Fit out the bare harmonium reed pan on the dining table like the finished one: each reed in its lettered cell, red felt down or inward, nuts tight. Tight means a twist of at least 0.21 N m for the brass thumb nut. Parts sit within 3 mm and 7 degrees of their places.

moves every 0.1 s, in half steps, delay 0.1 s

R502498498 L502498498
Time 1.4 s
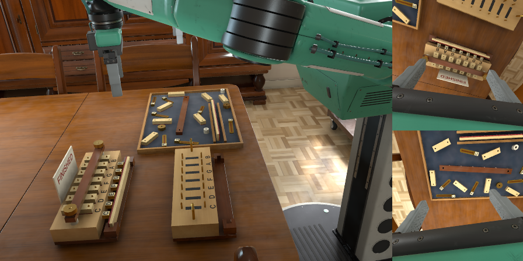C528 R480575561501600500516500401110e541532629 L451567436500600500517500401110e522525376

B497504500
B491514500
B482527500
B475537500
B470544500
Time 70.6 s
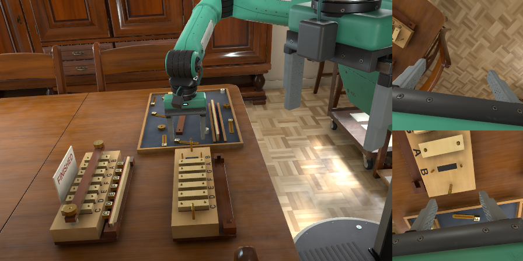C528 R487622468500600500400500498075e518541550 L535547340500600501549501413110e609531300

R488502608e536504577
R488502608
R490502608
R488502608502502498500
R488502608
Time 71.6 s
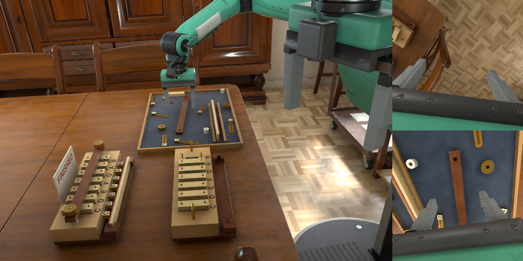C528 R480624527500600500400500500075e542545589 L535547340500600501549501413110e609532300

R489502606502502500500
R489502606e539506531
R489502606500502500500e533504525
R489502606e531508523
R489502606e527510519
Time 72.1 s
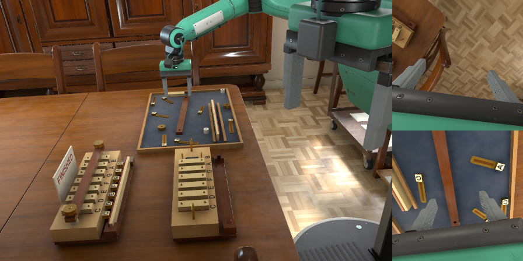C528 R476626559501600500400501502075e556549601 L535547341500600501549501413110e609531300

R489504606e522508515
R491506602502502500500e516508511
R491506594e510506506
R492508576
R494508552
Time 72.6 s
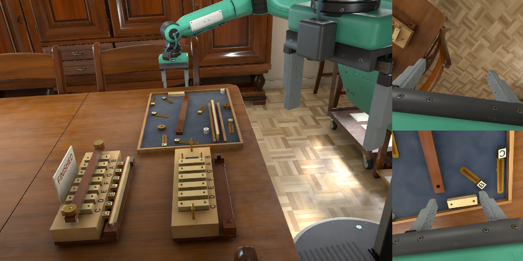C528 R473628584501600500400501503075e561551604 L535547341500600501549501413110e609531300

R499508528
R502508512
R502504504
hold
hold
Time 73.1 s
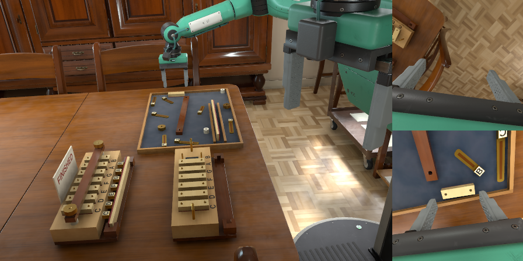C528 R473630589501600500400501503075e561552604 L535547341500600501549501413110e609531300

R502498498
hold
R502498498
R502498496
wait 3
R500508500
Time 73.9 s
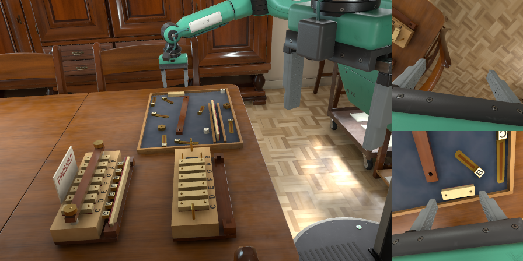C528 R473630588501600500400501503075e561552604 L535547341500600501549501413110e609531300

R500520500498500500500
R502530500
R502532500
R502528500
R502520500
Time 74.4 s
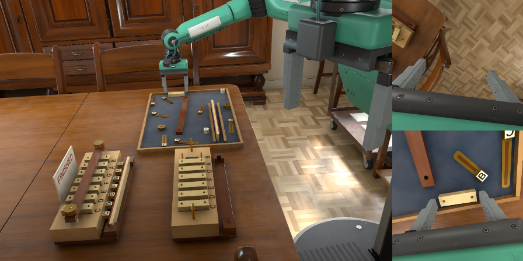C528 R473637588501600500400501503075e560553603 L535547341500600501549501413110e609531300

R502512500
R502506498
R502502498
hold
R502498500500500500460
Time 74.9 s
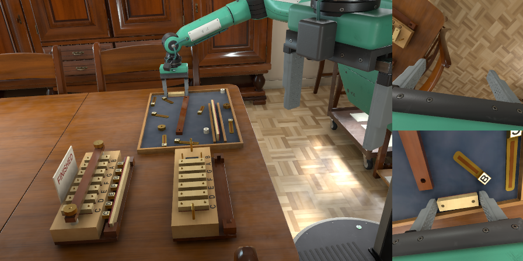C528 R473640588501600500400501503075e559554603 L535547341500600501549501413110e609531300

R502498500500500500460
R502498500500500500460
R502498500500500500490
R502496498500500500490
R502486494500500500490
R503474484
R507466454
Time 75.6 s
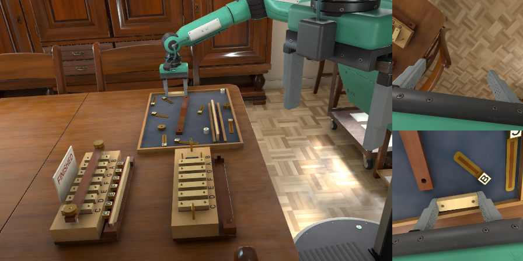C528 R473639588501600500400501503067e559554603 L535547341500600501549501413110e609531300

R512464424e496482496
R515468404
R515474396500498500500
R515480396
R513480394
